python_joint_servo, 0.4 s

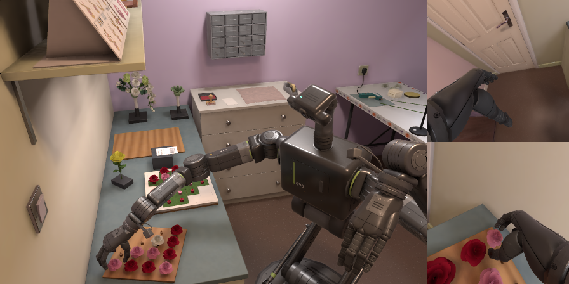R joints 81 37 -69 56 45 -50 40, 754 -350 44, 17 -3 -98, 96 -22 17, 53, tips 15 12 124, 24 81 125, 6 81 125, -10 40 66, -22 39 59. L joints 115 57 -48 100 82 -115 36, 454 331 420, 0 0 -100, -100 0 0, 96, tips 15 12 123, 21 -106 124, 4 -106 125, -13 -107 122, -28 -104 102. Torso joints 179. Base. Camera 1027 518 973, -58 -66 -48, -75 67 -3
right.servo_j([1.412, 0.641, -1.201, 0.977, 0.779, -0.864, 0.694])
right.gripper.move(0.053)
right.move_thumb(0.015, 0.012, 0.124)
right.move_index(0.024, 0.081, 0.125)
right.move_middle(0.006, 0.081, 0.125)
right.move_ring(-0.010, 0.040, 0.066)
right.move_little(-0.022, 0.039, 0.059)
left.servo_j([2.011, 1.000, -0.830, 1.737, 1.426, -2.013, 0.630])
left.gripper.move(0.096)
left.move_thumb(0.015, 0.012, 0.123)
left.move_index(0.021, -0.106, 0.124)
left.move_middle(0.004, -0.106, 0.125)
left.move_ring(-0.013, -0.107, 0.122)
left.move_little(-0.028, -0.104, 0.102)
torso.move(0.179)
base.move(0.000, 0.000, 0.000)

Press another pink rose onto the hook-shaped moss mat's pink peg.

right.servo_j([1.408, 0.637, -1.200, 0.968, 0.779, -0.859, 0.691])
right.gripper.move(0.045)
right.move_thumb(0.015, 0.017, 0.124)
right.move_index(0.024, 0.076, 0.125)
right.move_middle(0.006, 0.076, 0.125)
right.move_little(-0.021, 0.039, 0.059)
